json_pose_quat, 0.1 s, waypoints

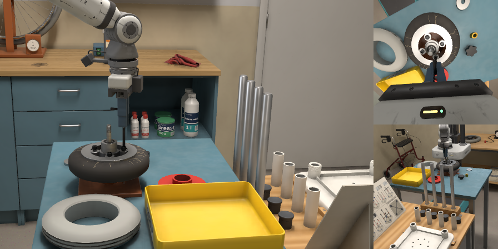R 582 235 169, 0 0 -100, 28 96 0, 5. Base. Camera 511 -932 534, 18 94 -30, 98 -18 4
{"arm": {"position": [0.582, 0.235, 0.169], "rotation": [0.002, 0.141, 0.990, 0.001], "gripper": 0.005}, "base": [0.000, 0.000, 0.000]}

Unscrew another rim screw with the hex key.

{"arm": {"position": [0.581, 0.235, 0.169], "rotation": [-0.002, 0.401, 0.916, 0.001], "gripper": 0.000}}
